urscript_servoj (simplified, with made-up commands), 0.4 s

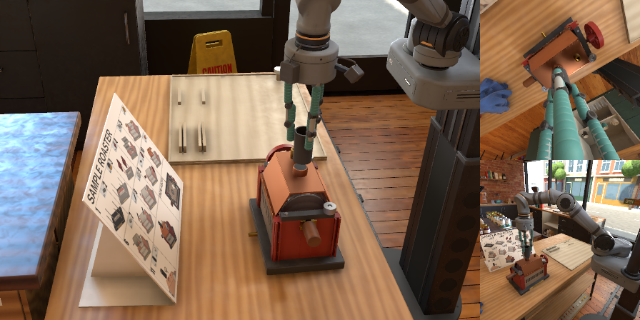R joints -68 34 43 58 -29 96 -4, 491 406 276, -1 -1 -100, 17 -99 1, 39. Torso joints 874. Base. Camera 741 1409 877, -10 -83 -54, -99 11 2
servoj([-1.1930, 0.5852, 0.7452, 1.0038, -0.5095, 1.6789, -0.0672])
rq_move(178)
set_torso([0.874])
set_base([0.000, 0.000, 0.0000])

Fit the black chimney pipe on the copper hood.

servoj([-1.2104, 0.6152, 0.7517, 1.0334, -0.4783, 1.6276, -0.0604])
rq_move(195)
set_base([0.000, 0.000, 0.0001])
